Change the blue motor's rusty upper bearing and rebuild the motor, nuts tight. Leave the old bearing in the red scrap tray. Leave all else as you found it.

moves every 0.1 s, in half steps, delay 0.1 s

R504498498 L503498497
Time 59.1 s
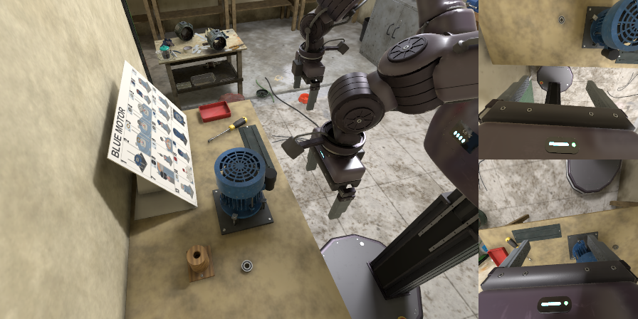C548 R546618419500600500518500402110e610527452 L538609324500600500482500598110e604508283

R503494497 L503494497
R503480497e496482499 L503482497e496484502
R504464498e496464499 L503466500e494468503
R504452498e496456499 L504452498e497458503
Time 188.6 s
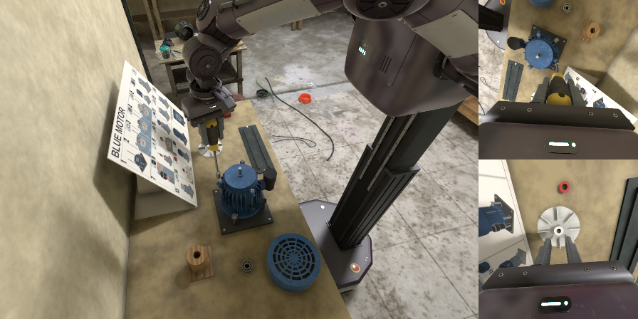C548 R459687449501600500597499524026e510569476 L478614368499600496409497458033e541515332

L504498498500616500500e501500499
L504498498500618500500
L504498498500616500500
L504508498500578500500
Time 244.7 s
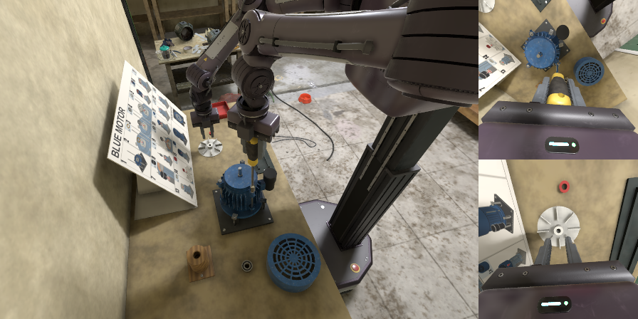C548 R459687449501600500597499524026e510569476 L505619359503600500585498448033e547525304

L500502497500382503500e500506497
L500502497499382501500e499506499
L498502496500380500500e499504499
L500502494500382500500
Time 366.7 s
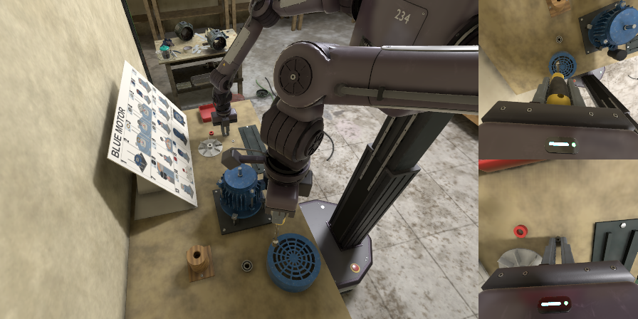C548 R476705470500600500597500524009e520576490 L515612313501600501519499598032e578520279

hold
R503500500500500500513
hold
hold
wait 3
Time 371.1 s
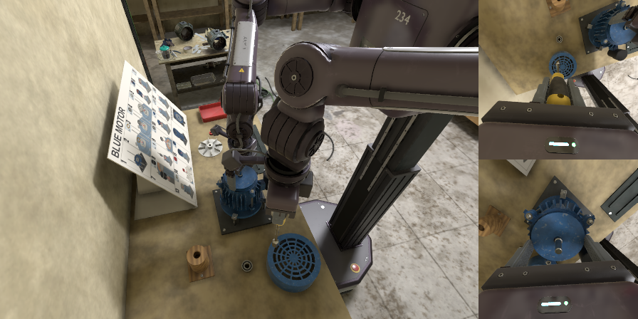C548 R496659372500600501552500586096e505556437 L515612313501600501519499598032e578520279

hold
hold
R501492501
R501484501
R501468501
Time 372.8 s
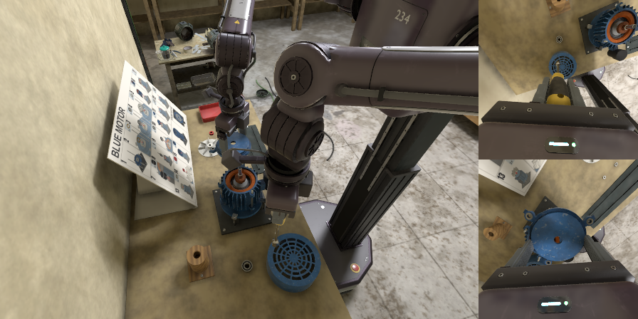C548 R490639391500600500552500586096e505540458 L515612313501600501519499598032e578520279

R487514551
R489518547
R490520546
R491524544
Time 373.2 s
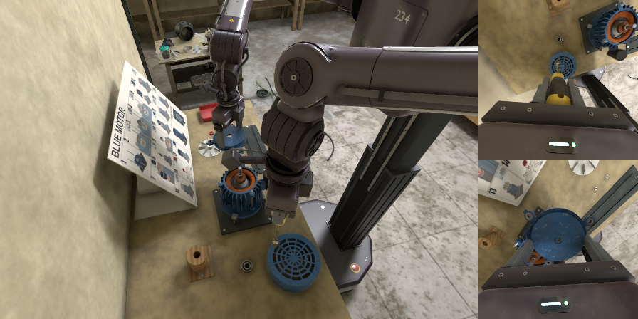C548 R487643402500600500552500586096e506542467 L515612313501600501519499598032e578520279

R493530540
R492534534
R494538530
R496542521
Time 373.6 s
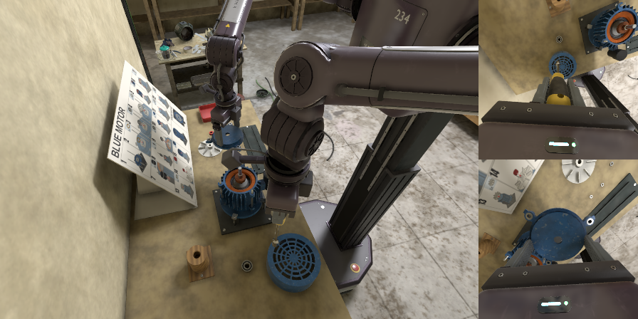C548 R485650411500600500552500586096e507545472 L515612313501600501519499598032e578520279

R498544514
R499546513
R500548511
R500546511
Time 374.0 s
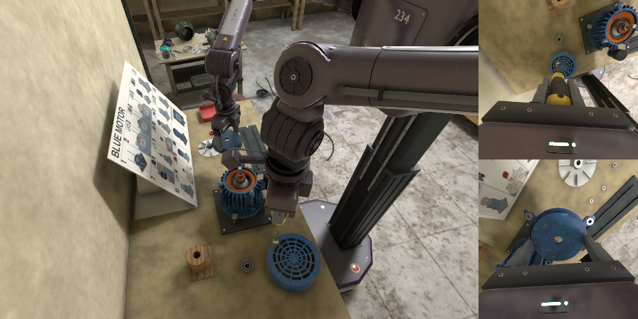C548 R484661414501600500552500586096e507551472 L515612313501600501519499598032e578520279

R500546508
R500546508
R500546511
R499546510
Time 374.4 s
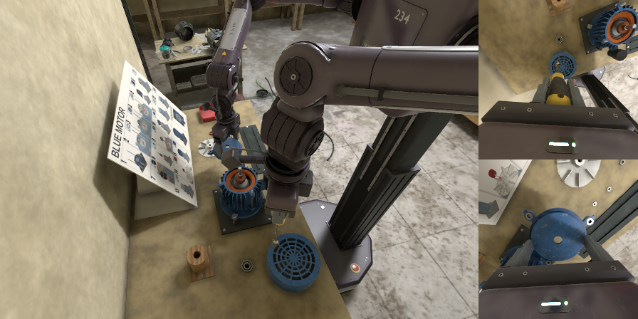C548 R483672416501600500551500586096e507557471 L515612313501600501519499598032e578520279

R500548508
R502548504
R502548504
R502546504e504544484
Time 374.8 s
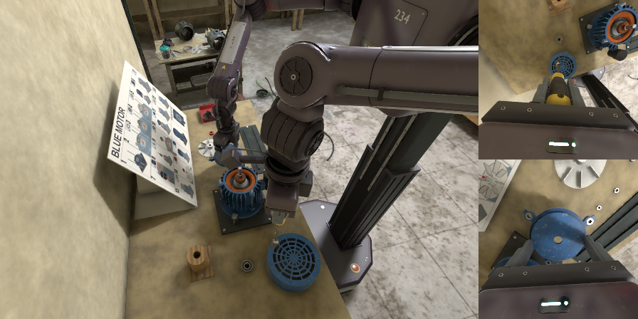C548 R483682418501600500552500586096e507564468 L515612313501600501519499598032e578520279

R501546501e508548488
R503544503
R503538503
R503530500
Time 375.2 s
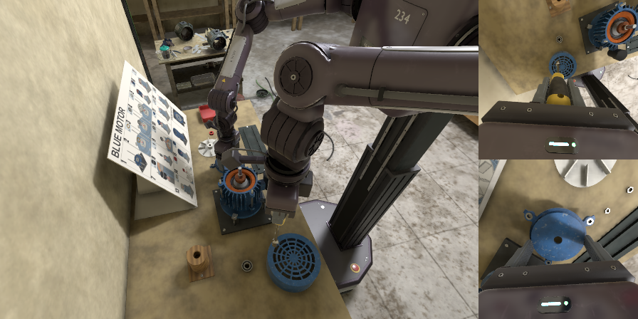C548 R483694418501600500552500586096e508573466 L515612313501600501519499598032e578520279

R503522500
R501516501
R503512500
hold
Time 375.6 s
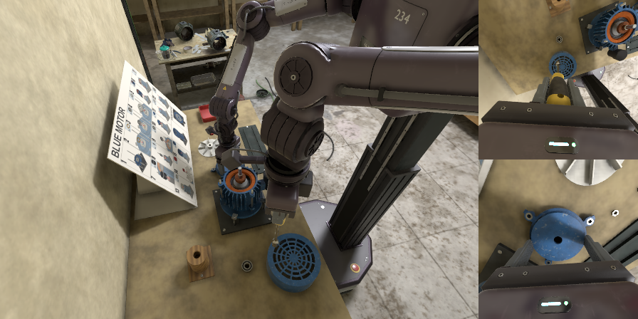C548 R483700418501600500552500586096e509577464 L515612313501600501519499598032e578520279

R501498501
hold
hold
R501498501499500501514
hold
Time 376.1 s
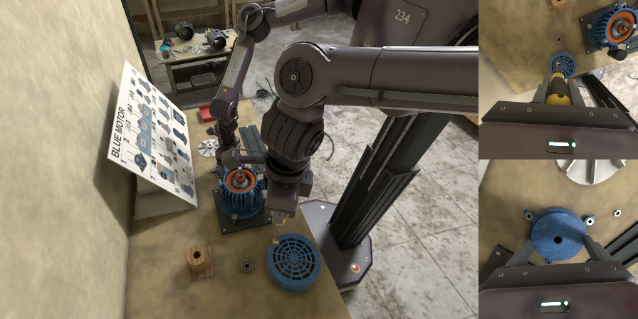C548 R483701418500600500552500586096e509577463 L515612313501600501519499598032e578520279

R501498501500500500500
hold
hold
hold
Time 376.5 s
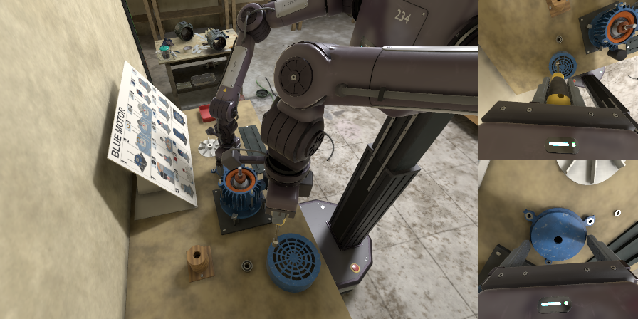C548 R483701418500600500552500586110e509577463 L515612313501600501519499598032e578520279

hold
R503488503
R503474500500500500460
R503450497500502500460
R504430496500504500460
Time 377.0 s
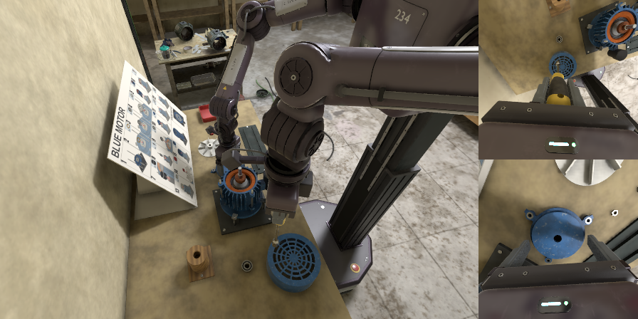C548 R483700418500600500552500586110e509576464 L515612313501600501519499598032e578520279

R504408490500506500500
R508396483500508500500e492446517
R511394471500514500460e492448506
R513396463501520499468e493456496
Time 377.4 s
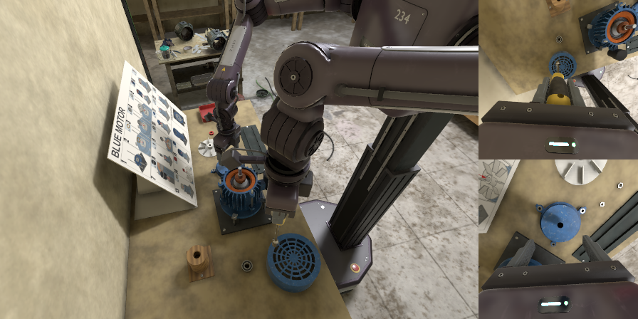C548 R483680415500600500555500583084e508565470 L515612313501600501519499598032e578520279

R514402453501524499500e492466485
R518410443500528500500e489470471
R523426426500536500500e486480448
R526446412501544499500e487492430
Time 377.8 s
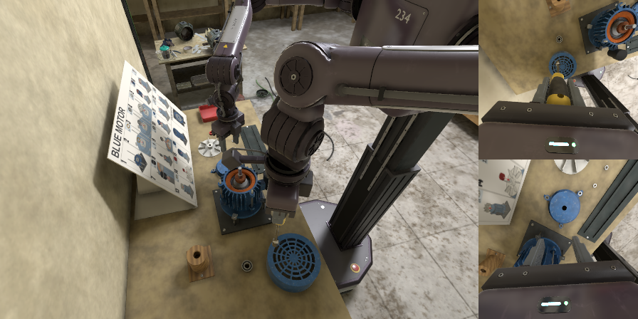C548 R486661407500600500567500574052e506557469 L515612313501600501519499598032e578520279

R528466403500548497500e488502414
R530484402499550499500e492492407
R527492413500544500500e497480410 Le494504503
R521492432500534500500e501482424
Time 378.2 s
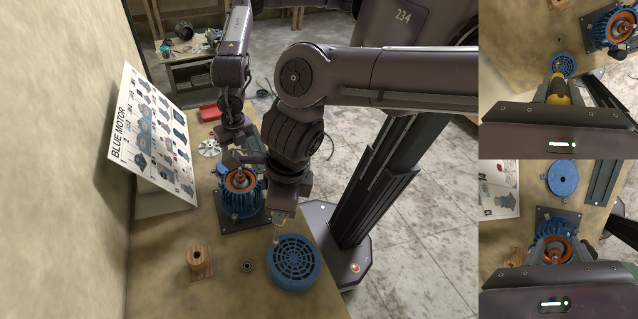C548 R492651384500600500590500543052e504555452 L515612313501600501519499598032e578520279

R516494454500524500500e506494447
R509496476499516501500e503496470
R505498491
hold
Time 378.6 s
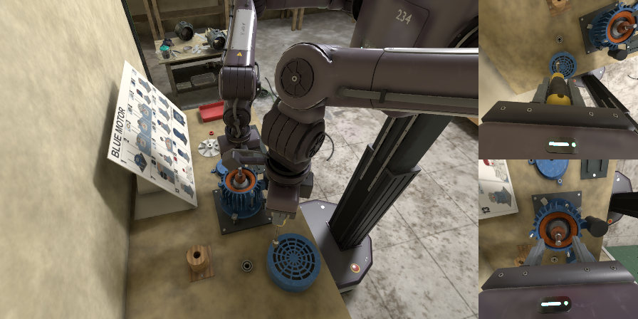C548 R495650372500600500597500524052e504552440 L516612313501600501519499598032e578520279

hold
hold
hold
hold
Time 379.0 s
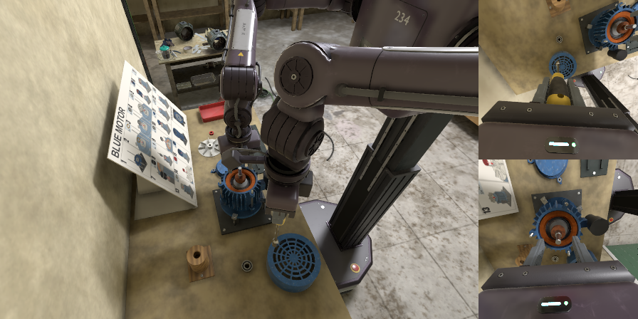C548 R495649372500600500597500524052e504552440 L515612313501600501519499598032e578521279

R502498504
hold
hold
R502500504
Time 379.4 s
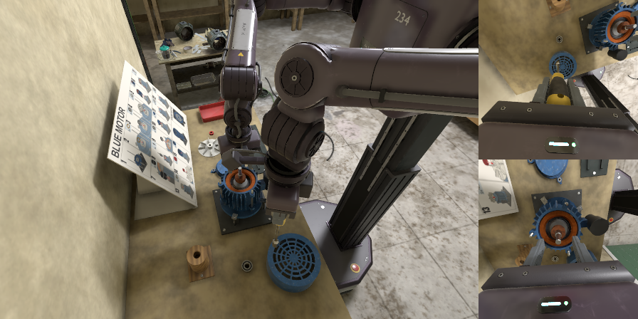C548 R495649372500600500597500524052e504552440 L516612313501600501519499598032e578521279

hold
hold
R503512503
R502526504
R502536504
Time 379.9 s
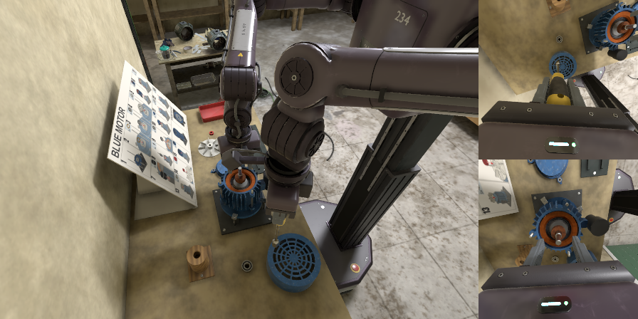C548 R495651372500600500597500524052e504552440 L516612313501600501519499598032e578521279

R500540503
R503538503
R503530503500500500500
R503516503
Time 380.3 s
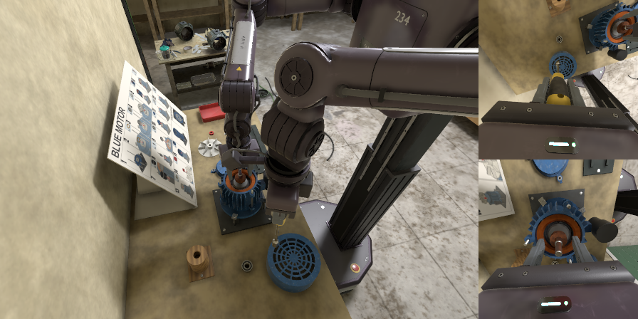C548 R495658372500600500597500524052e505557439 L515612313501600501519499598032e578521279

hold
hold
R501498501500500500460
R500498503500500500460
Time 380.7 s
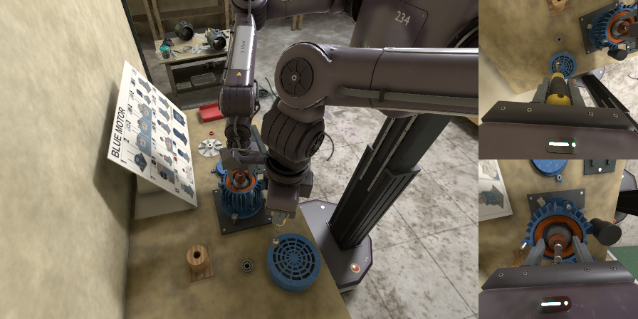C548 R495661372500600500597500524052e505559438 L516612313501600501519499598032e578521279

R502498504500500500460
hold
R503498503500500500462
hold
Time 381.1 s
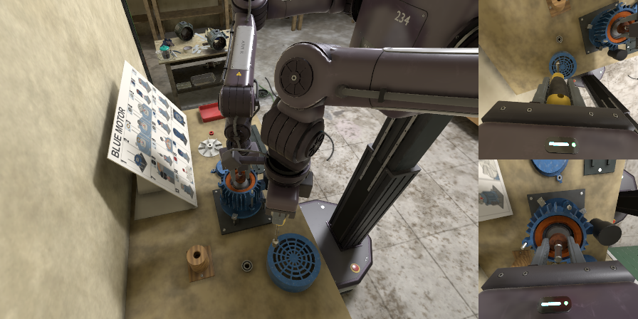C548 R495661373500600501597500524034e505559438 L515612313501600501519499598032e578521279

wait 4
R501486501
R501468501
R502442504
R502422507e496456513
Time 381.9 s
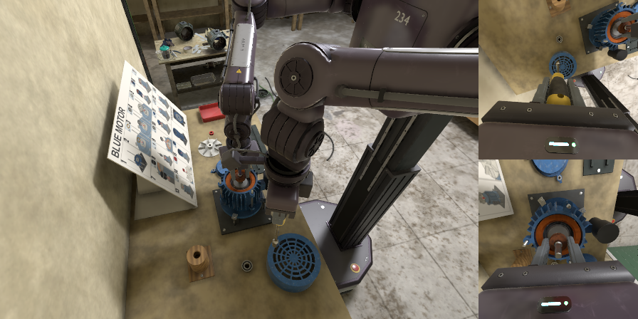C548 R495658372500600501597500524034e505557438 L515612313501600501519499598032e578521279

R499426518e496448521
R494444538e498448534
R486474570e499462557
R477498597e501484575
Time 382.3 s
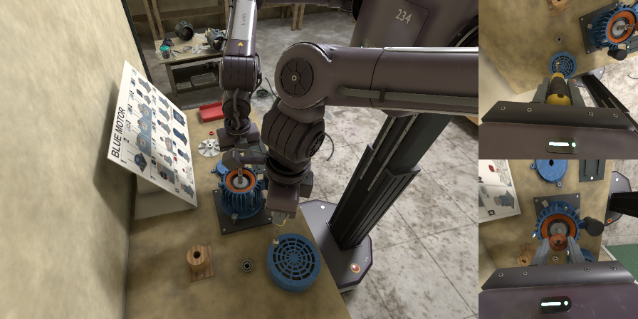C548 R494644376500600500597500524034e504547444 L516612313501600501519499598032e578520279

R475510611e504498592
R474514618e511498593
R475516620
R475514617
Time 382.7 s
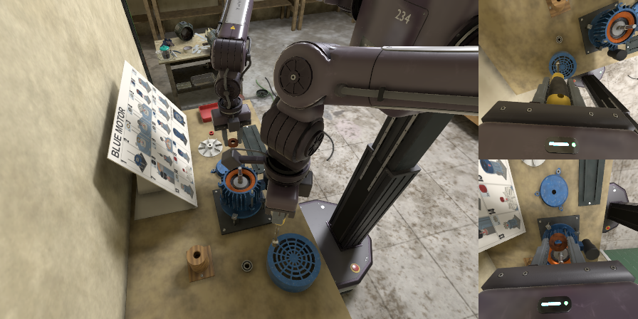C548 R488645399500600500597500524034e505544464 L515612313501600501519499598032e578520279

R474512615
R475514617
R474514618
R474514618
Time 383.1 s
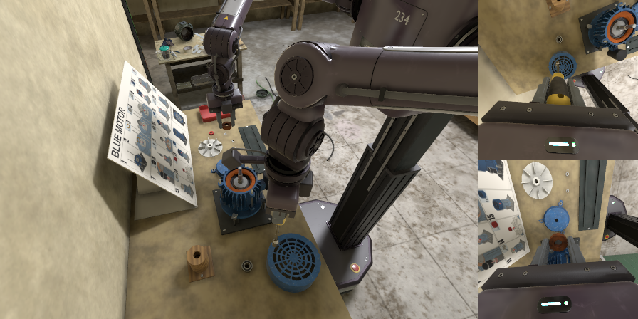C548 R483648421500600500597500524034e512545483 L515612313501600501519499598032e578521279

R474514618
R472514617
R474514615
R475514614
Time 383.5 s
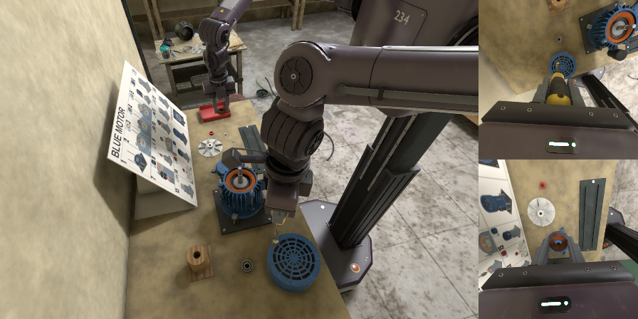C548 R476652450501600500597499524034e521547498 L515612313501600501519499598032e578521279

R476514615
R474512615e523518528
R474514615e515518517
R475514614e504512504
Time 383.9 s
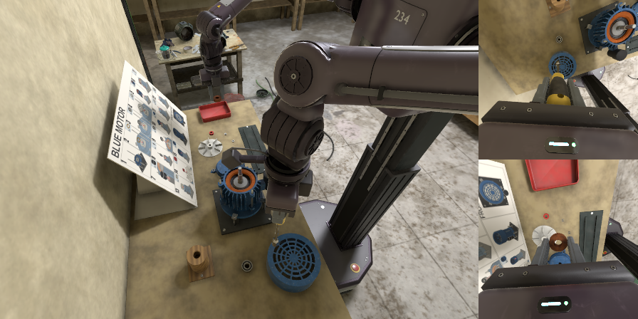C548 R471655473501600500597499524034e528550505 L515612313501600501519499598032e578521279

R476512604e497510497
R480508588e494514497
R489504561e494514495 Le493498504
R494500536
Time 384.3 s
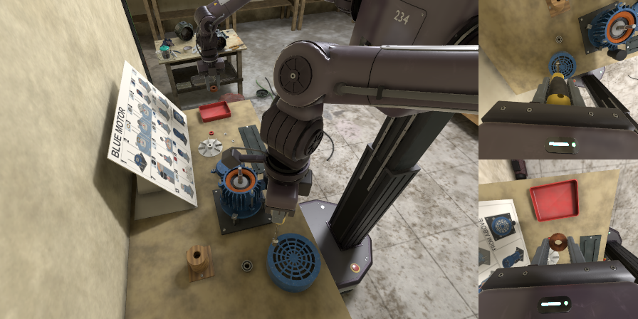C548 R464659499501600500597499524034e529553507 L515612314501600501519499598032e578521279

R499500516
hold
hold
hold
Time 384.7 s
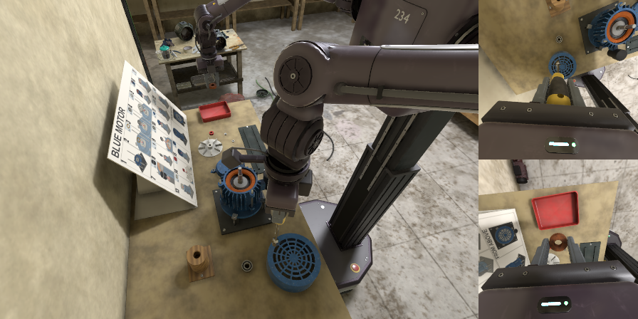C548 R463659504500600500597499524034e529554506 L515612314501600501519499598032e578520279

hold
hold
R506496497
hold
R504496496
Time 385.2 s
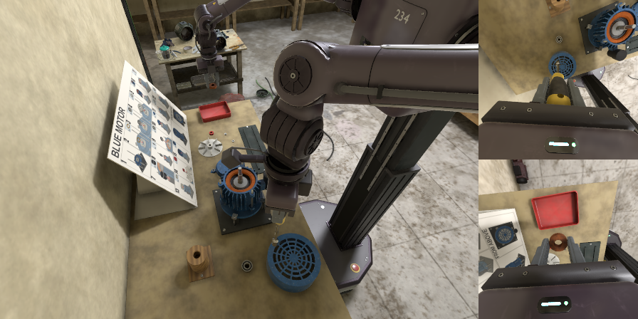C548 R463659504500600500597499524034e529554506 L515612314501600501519499598032e578520279

hold
hold
hold
B500498500
B501492500
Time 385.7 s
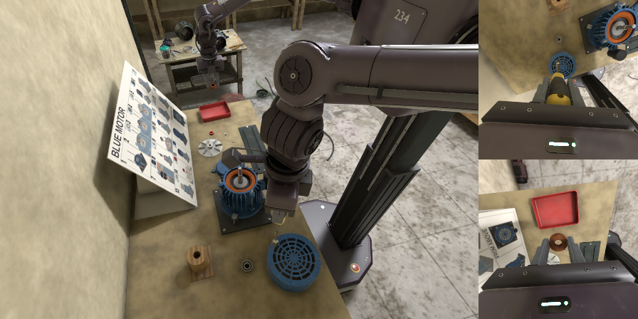C548 R463659503500600500597499524034e529554507 L515612314501600501519499598032e578520279

B502488500
B502491500
hold
hold
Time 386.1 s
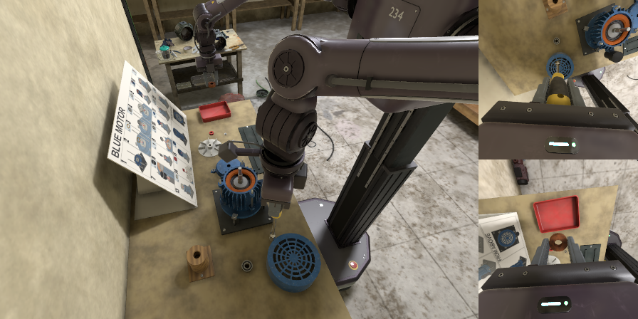C548 R462659507500600500597499524034e528554510 L514611317501600501519499598032e577520282

hold
hold
hold
hold
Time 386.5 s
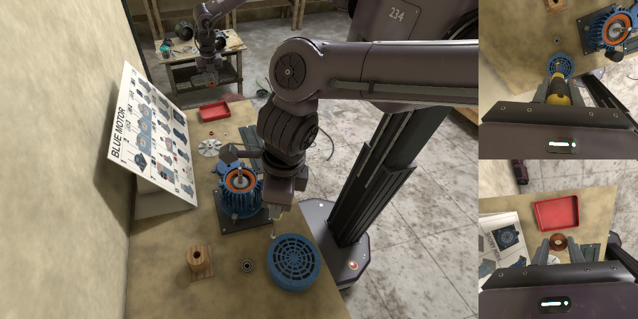C548 R462659506500600501597500524034e528554510 L514612316501600501519499598032e577520282

hold
hold
hold
R504508498
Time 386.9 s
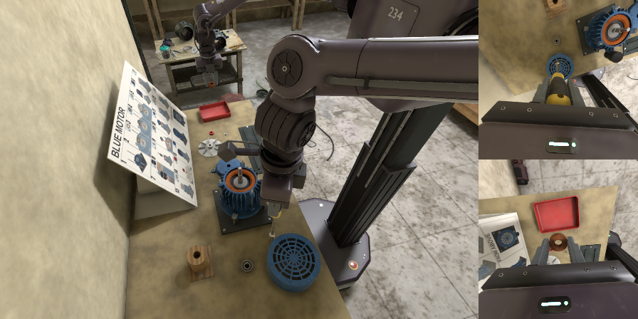C548 R462659507501600500597499524034e528554510 L514612317501600501519499598032e577520282

R507524501
R507550507
R507572513
R508594515
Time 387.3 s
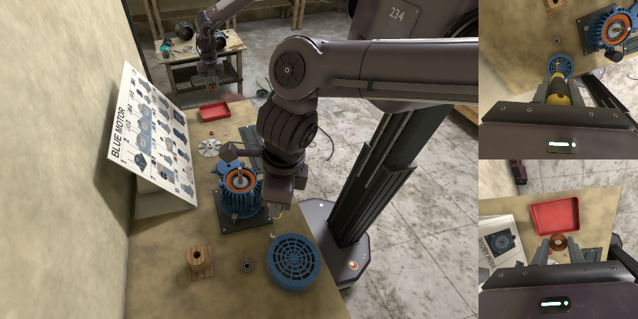C548 R463668508501600500597499524034e526556508 L514612317501600501519499598032e577520282

R509604517
R509606514
R507598510
R506578503
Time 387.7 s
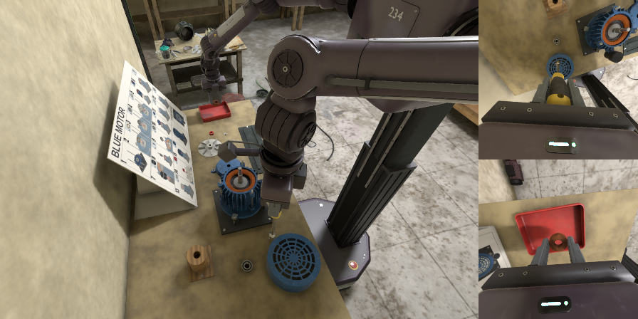C548 R464691512501600500597499524034e521570501 L514612317501600501519499598032e577520282

R504556501
R503538500
R504524498
R504510498
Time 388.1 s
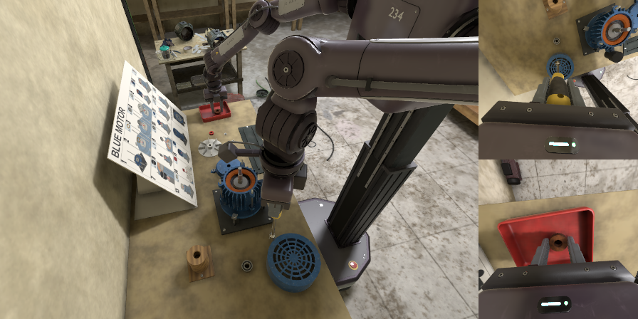C548 R464703512501600500597499524034e520583491 L514612317501600501519499598032e577520282

hold
hold
hold
R503498500
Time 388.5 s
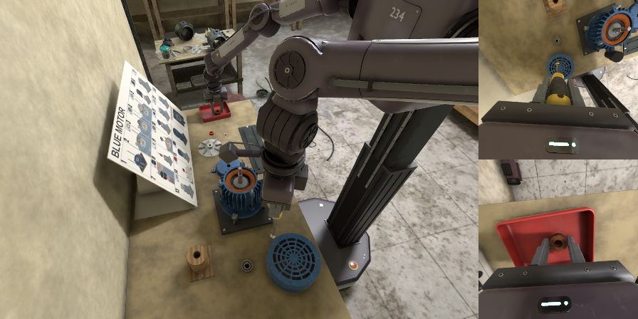C548 R464703512500600500597500524034e520585489 L514612317501600501519499598032e577520282

hold
hold
hold
R504496498
hold
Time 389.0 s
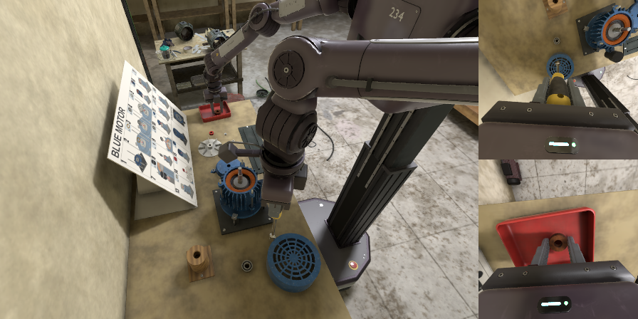C548 R464703512501600500597499524034e520585489 L514612317501600501519499598032e577520282

hold
hold
R503496500500500500510
R503498500500500500509
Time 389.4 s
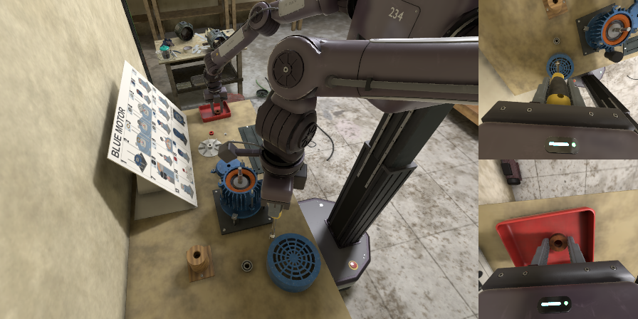C548 R464703512501600500597499524034e520584490 L514612317501600501519499598032e577520282

hold
hold
hold
R504496498
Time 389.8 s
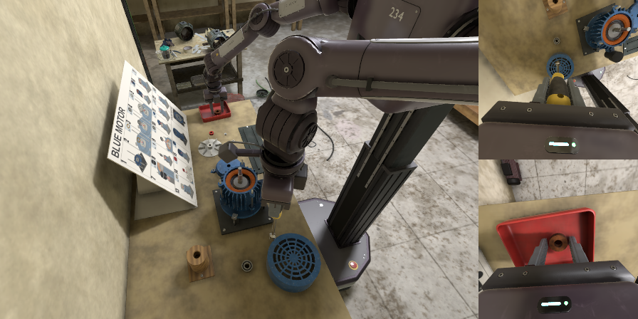C548 R464703512501600500597499524043e520585489 L514612317501600501519499598032e577520282

R506492497
R504484496
R504470496
R505444494
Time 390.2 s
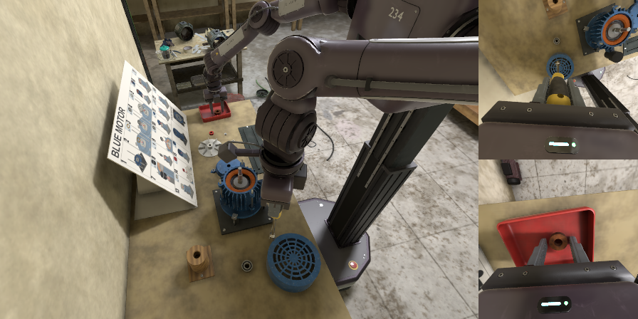C548 R464702512501600500597499524043e520583491 L514612317501600501519499598032e577520282

R509426481500496500509
R518428449500490500500
R527442419500486500500
R531450397500484500500
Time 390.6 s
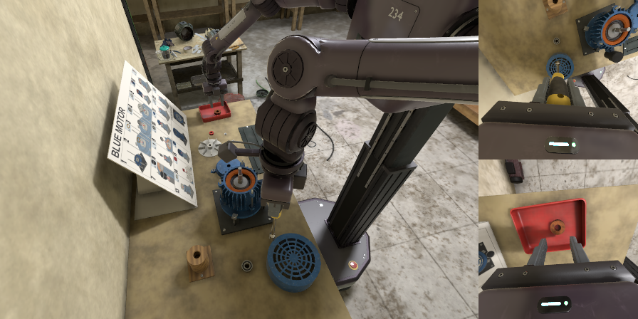C548 R465689507500600500596500527043e523569502 L514612317501600501519499598032e577520282

R534454389500480500500
R534456386499480499500e494476500
R534458386499480499500e488478492
R535458387500480500500
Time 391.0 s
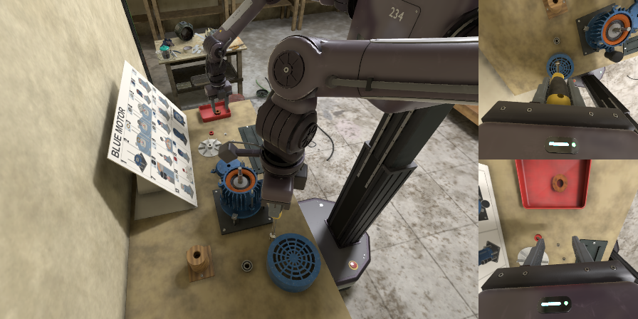C548 R472679484500600500591500541052e525562507 L514612317501600501519499598032e577520282

R537458389500480500500
R535458390499482499500
R532456387499482499500
R534456389501480499500e461488454
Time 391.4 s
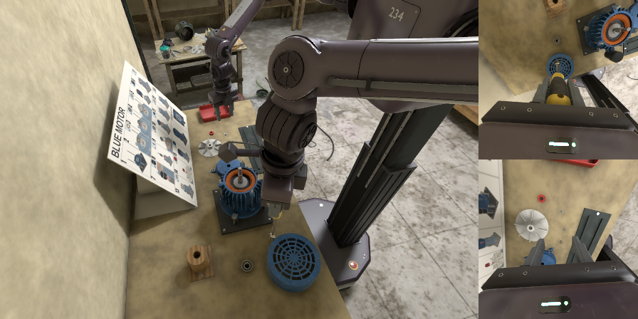C548 R479670459500600500584500554052e522559504 L514612317501600501519499598032e577520282

R534458389501480499500e457490446
R534458389500480500500e459490442
R534458389500480500500e459492433
R535456390500480500500e458488425
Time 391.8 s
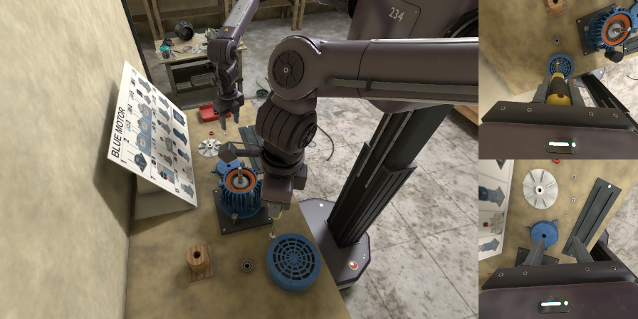C548 R486661435500600501575500566052e514557494 L514612317501600501519499598032e577520282

R535458390499480499500
R534458389499480499500
R534456389500482500500e469482402
R535458390500482500500e476460395
